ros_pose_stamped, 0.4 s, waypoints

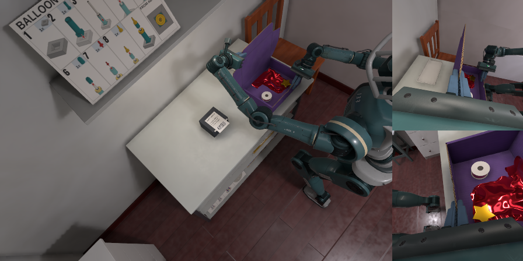R 435 17 57, -9 66 -75, 99 14 0, 3. L 623 199 319, 12 -86 -50, -99 -14 0, 2. Base. Camera -14 743 1247, 45 -12 -88, -60 -78 -20
right_pose: {position: {x: 0.4348, y: 0.0166, z: 0.0575}, orientation: {x: -0.614, y: -0.704, z: -0.235, w: 0.268}}
right_gripper: {position: 0.0027}
left_pose: {position: {x: 0.6228, y: 0.1991, z: 0.3194}, orientation: {x: 0.653, y: -0.570, z: 0.377, w: 0.327}}
left_gripper: {position: 0.0021}
base: {forward: 0.0000, left: 0.0000, turn_left: 0.000}

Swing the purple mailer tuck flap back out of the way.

right_pose: {position: {x: 0.4351, y: 0.0164, z: 0.0573}, orientation: {x: -0.613, y: -0.705, z: -0.236, w: 0.268}}
right_gripper: {position: 0.0003}
left_pose: {position: {x: 0.5901, y: 0.1946, z: 0.3147}, orientation: {x: 0.591, y: -0.622, z: 0.461, w: 0.226}}
left_gripper: {position: 0.0004}
base: {forward: 0.0001, left: 0.0000, turn_left: 0.000}
